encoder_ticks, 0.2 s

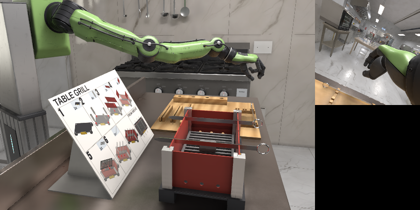R joints 50 46 36 -37 41, 616 -722 1070, 34 -29 -90, 42 -80 42, 14, tips 15 32 124, 24 61 125, 6 61 125, -10 40 66. Torso joints 788. Base. Camera -537 -1216 1318, 70 65 -30, 68 -73 -2
2614,2569,2460,1627,2513,14,15,32,124,24,61,125,6,61,125,-10,40,66,788,0,0,2048

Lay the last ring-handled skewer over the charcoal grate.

2618,2569,2458,1626,2510,15,15,32,124,24,62,125,6,61,126,-10,40,66,776,0,0,2048
